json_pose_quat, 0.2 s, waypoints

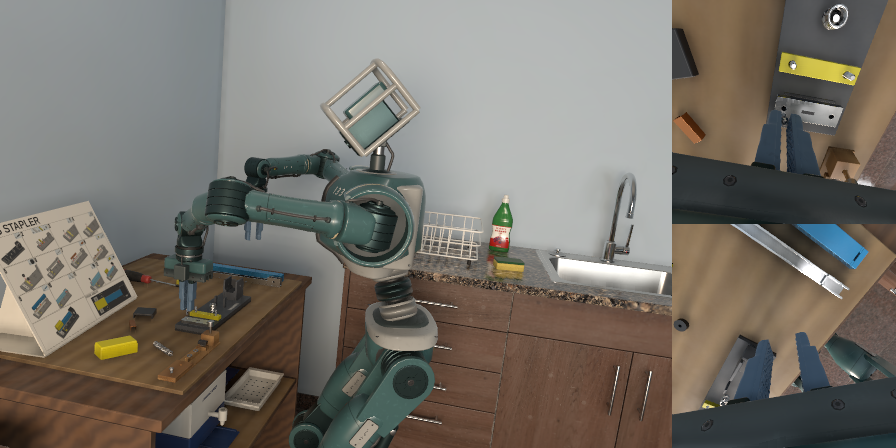R 356 -299 182, 0 0 -100, -86 -50 0, 25. L 475 48 70, 0 0 -100, -96 29 0, 8. Base. Camera 185 1453 577, -4 -98 -19, -100 3 9
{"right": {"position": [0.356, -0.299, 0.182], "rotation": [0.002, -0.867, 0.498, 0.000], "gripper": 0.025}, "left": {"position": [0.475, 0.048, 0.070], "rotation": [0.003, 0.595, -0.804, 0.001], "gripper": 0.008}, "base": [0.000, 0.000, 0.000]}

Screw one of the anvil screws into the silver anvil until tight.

{"left": {"position": [0.476, 0.044, 0.064], "rotation": [0.003, 0.608, -0.794, 0.005], "gripper": 0.000}}
